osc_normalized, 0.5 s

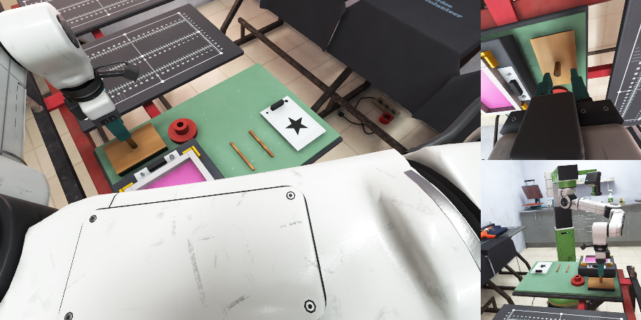R 882 50 111, -1 0 -100, 94 -34 -1, 38. Base. Head -56 63. Camera 477 143 538, 25 -38 -89, -83 -55 0

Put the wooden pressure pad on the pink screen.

[-0.038, 0.021, -0.157, 0.000, 0.000, 0.000, 0.18, 0.000, 0.000, 0.000, 0.000, 0.000]
